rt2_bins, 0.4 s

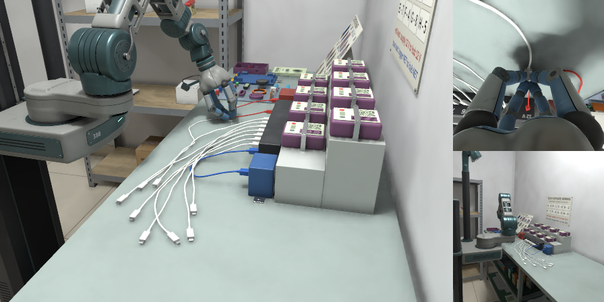R 410 367 829, 43 1 -90, 53 81 26, 9, tips 0 -17 158, 16 0 158, 0 11 159, -9 0 159. Base. Camera 743 -795 1276, -26 86 -44, 96 28 -1

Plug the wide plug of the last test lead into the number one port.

0 128 128 128 128 128 128 255 128 130 126 125 128 126 128 125 126 131 128 125 128 128 128
